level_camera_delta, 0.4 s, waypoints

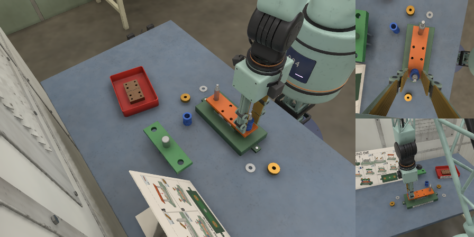R 180 687 479, 0 100 0, 81 1 58, 48. Base. Camera 790, -5 81 59, 100 6 0

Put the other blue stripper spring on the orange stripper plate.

R489429505 B500500500
